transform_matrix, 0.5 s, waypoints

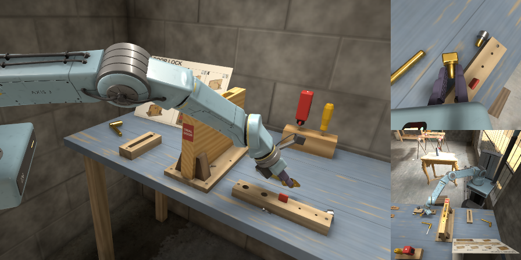R 832 -236 66, 60 -28 -75, -13 -96 25, 16. Base. Camera 353 -684 486, 36 83 -42, 92 -38 5
matrix: 0.788 -0.126 0.602 0.832 0.059 -0.959 -0.278 -0.236 0.612 0.254 -0.748 0.066; gripper: 0.016
base: 0.000 0.000 0.000

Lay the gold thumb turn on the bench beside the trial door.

matrix: 0.773 0.001 0.634 0.745 0.165 -0.966 -0.199 -0.179 0.612 0.259 -0.747 0.227; gripper: 0.000
